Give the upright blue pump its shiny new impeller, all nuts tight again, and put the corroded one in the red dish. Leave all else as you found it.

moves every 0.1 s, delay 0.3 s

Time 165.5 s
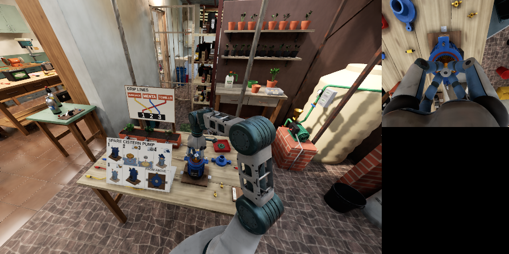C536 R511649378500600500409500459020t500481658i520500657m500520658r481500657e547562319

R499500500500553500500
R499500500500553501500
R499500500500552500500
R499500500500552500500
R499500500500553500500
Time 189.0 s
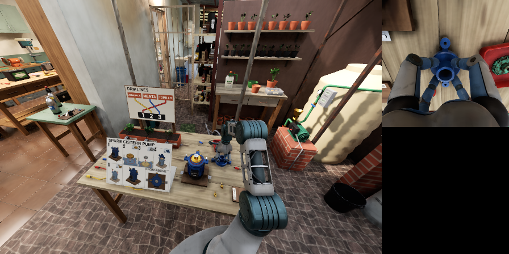C536 R560687406500600500583500556046t500468657i530500658m500533657r469500657e561581346

Rt500501500m500494500
Rt500505498i490500496m500493497r508500497
Rt500512495i478500491m500482492r521500492
Rt500515493i475500488m500478489r524500490
Ri476500489
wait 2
R500489500
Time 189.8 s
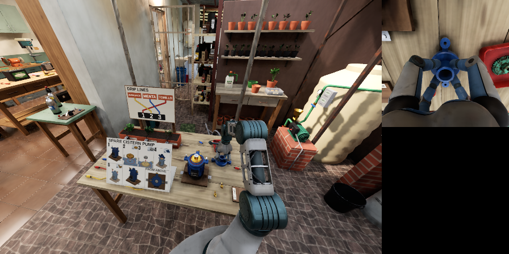C536 R560687406500600500583500556035t500473657i527500658m500527657r473500657e561581346

R499478499
R496465498t500516493i474500487m500476488r525500488
R493456496t500517492i471500485m500473486r528500486
R487451494t500519491i468500483m500471484r530500484
R482450490499501500500e495483478
R476452486i469500483
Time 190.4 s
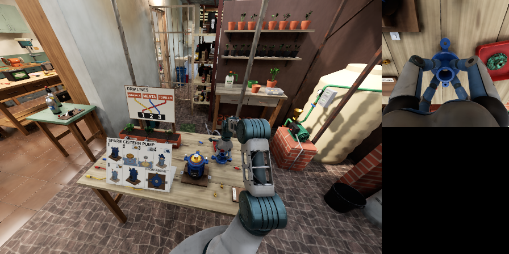C536 R559677405500600500582500557035t500473657i527500658m500527657r473500657e561577343

R473454484
R468457483500500500500
R466459482
R465462479
R463465479
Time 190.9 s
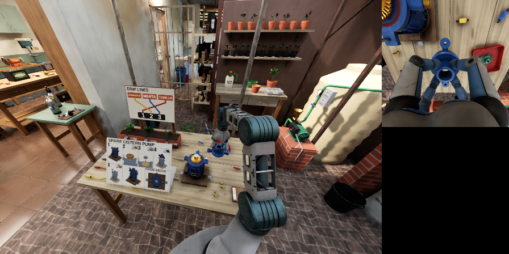C536 R548652398500600500583500556034t500474657i526500658m500527657r473500657e557567331

R460468478
R459472477
R460480477
R463488479
R470499483
